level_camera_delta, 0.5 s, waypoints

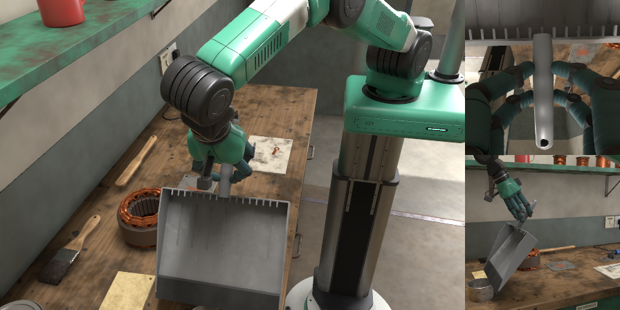R -22 433 596, 12 86 49, -98 1 22, 15, tips 19 -15 146, 18 16 146, -18 16 146, -18 -14 145. Camera 724, -2 56 83, 100 3 0

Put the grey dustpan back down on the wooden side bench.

R520520580469501506485t500531482i500457471m500456472r500540474
